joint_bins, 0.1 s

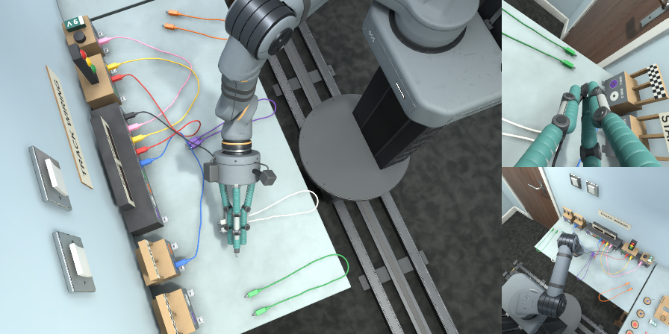R joints 56 -78 74 99 -30 -67 113, 566 243 97, 33 82 -48, 17 45 88, 14. Torso joints 842. Base. Camera 575 348 1078, -10 -25 -96, -93 37 0

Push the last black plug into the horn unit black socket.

147 109 117 137 140 131 128 0 128 128 128 128
